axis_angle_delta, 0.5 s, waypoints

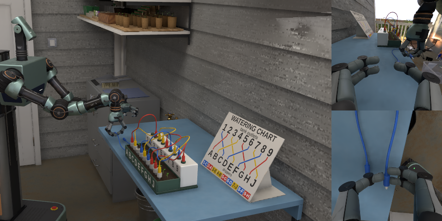R 649 -113 41, 1 1 -100, -77 -63 -1, 6, tips 0 -13 129, 12 9 130, -12 11 130. L 685 74 110, 47 -87 -14, -88 -47 0, 28, tips 0 23 130, 12 -22 130, -12 -22 131. Base. Camera 1216 -2250 842, -13 95 -28, 99 14 2

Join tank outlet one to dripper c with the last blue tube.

right position: 3.3 3.3 13.2; rotation: 0.14 -0.36 0.92 31.0; gripper: 0.0; thumb: 0.0 1.2 -0.8; index: 0.0 -0.9 -0.6; middle: 0.0 -1.1 -0.6
left position: 0.0 0.0 0.0; gripper: 2.8; thumb: 0.0 0.0 0.0; index: 0.0 0.0 0.0; middle: 0.0 0.0 0.1
base: 0.0 0.0 0.0
